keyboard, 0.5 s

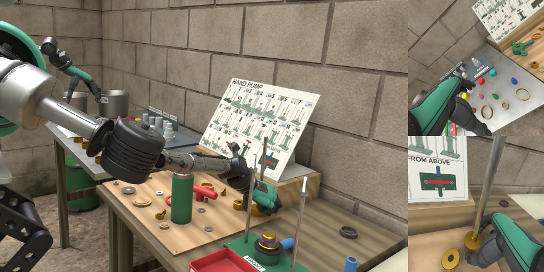R 191 479 934, -1 89 46, 100 -2 5, 53, tips 15 13 124, 24 81 125, 6 81 125, -10 40 66, -21 39 59. L -440 259 1294, 0 100 0, -81 0 -59, 96, tips 15 12 123, 21 -106 124, 4 -106 125, -12 -107 122, -28 -104 102. Camera 501, 2 27 96, 100 -6 0

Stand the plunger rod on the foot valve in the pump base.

R> x12 thumb 0 4 0 index 0 -4 0 middle 0 -8 0
